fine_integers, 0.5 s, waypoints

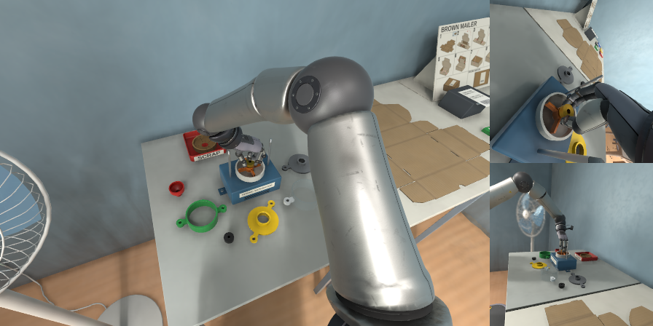R 532 -212 98, 0 0 -100, -13 -99 0, 16, tips 7 25 103, 21 52 105, 5 55 105, -8 36 47. Base. Head -22 48. Camera 126 -31 581, 62 -26 -74, -38 -92 0
53150,-21184,9825,31308,-2098,69,1595,654,2519,10346,2070,5224,10455,502,5524,10549,-829,3573,4705,0,0,0,-3904,8318

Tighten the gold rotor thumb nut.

52954,-21283,9842,31304,-2554,5,142,2353,7422,6545,1577,2584,9093,302,2624,8749,-825,3484,4786,-6,-8,-1,-3879,8321
